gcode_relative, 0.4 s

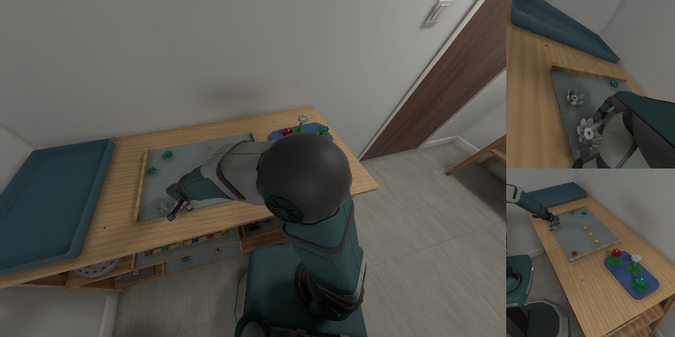R 271 486 10, -7 4 -100, 53 85 0, 28, tips 16 17 107, 16 77 107, 6 43 74. Camera 14 181 615, 60 6 -80, 10 -99 0

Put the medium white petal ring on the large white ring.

G91 G1 X0.1 Y0.4 Z-1.2 A0.0 B0.0 C0.0 S21.5
M100 (thumb) 1.1 5.3 0.3
M100 (index) 1.1 -4.9 1.0
